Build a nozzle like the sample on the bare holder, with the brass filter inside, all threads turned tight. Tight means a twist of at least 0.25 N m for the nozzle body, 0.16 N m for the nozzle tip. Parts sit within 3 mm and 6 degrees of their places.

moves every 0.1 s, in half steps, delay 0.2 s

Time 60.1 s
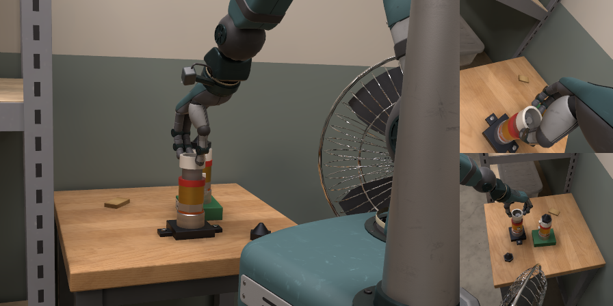C510 R484548494500600500447500585042t516518624i521578625m504572624e538438415

R500516500
hold
R502500499503500501500
hold
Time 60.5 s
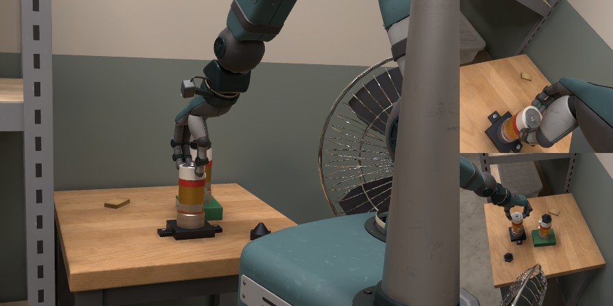C510 R484551494500600499447501585042t516518624i521578625m504572624e537438417

R500500500500500500500
hold
hold
Rt501515498i499488498m501498499
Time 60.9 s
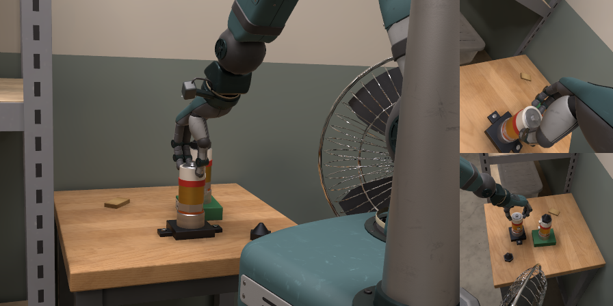C510 R484551494500600500447500585042t516518624i521578625m504572624e537438417

R500498500t500507499i499494499m500499499
Rt500499500i500501500m500501500
Rt500498500i500502500m500503500
R500498500t500496500i500504500m500505500
R501492493t500489500i500511500m500514501
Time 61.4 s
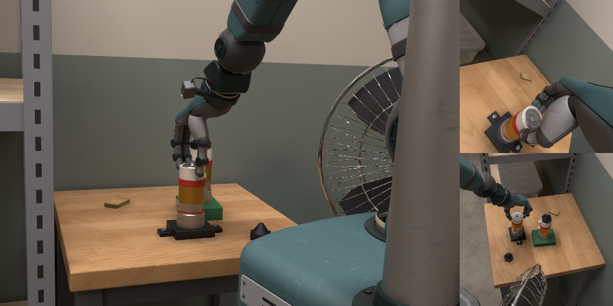C510 R484551494500600500447500585044t516517624i521579625m504572624e537438417

R498488483500498500500m500513501
R485492467500492500500i500505500m500510501
R473500460500488500500
R480512470t499499500i500499500
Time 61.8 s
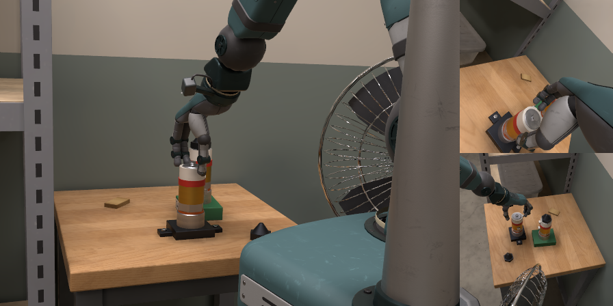C510 R484550492500600500446500584064t516508624i521589626m504584625e538438415

R494520485
R504516500
R509506513500504500500
R519500524500508500500
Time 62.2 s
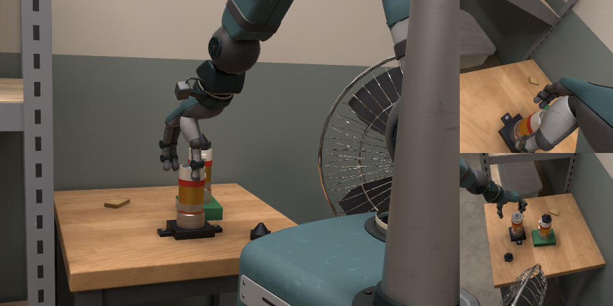C510 R481552487500600500442500581069t515505624i521589625m504588625e537438414

R531500529500510500500
R542498528500512500500
R547498521500512500500
R547498507500510500500
